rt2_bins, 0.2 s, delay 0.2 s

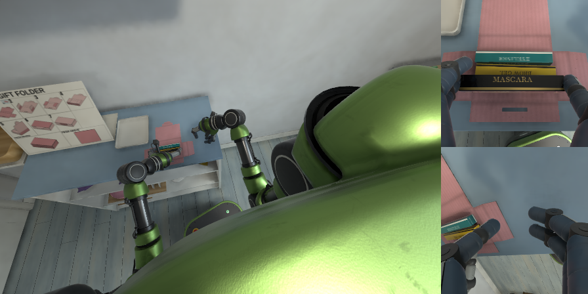R 477 -153 61, 23 30 -93, -57 -73 -37, 33, tips 0 -26 145, 12 24 147, -12 24 147. L 500 28 57, 66 -22 -72, -37 -93 -6, 111, tips 0 66 145, 12 -57 148, -12 -68 146. Base. Camera 87 -33 728, 40 -23 -89, -51 -86 0

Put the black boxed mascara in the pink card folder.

0 128 128 128 128 128 128 188 128 128 128 128 128 128 128 128 128 128 128 128 128 128 128 67 128 129 128 128 128 128 128 126 128 128 128 128
